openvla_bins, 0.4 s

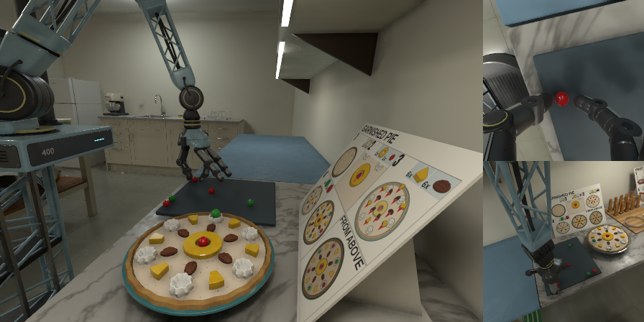R -174 53 821, 0 97 24, 92 9 -38, 28, tips 0 -27 176, 30 124 157, 0 25 178, -30 125 157. Camera 305, 3 -97 -25

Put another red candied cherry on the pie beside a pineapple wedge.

128 128 128 128 128 128 29 128 132 128 128 128 128 128 124 128 128 128 128
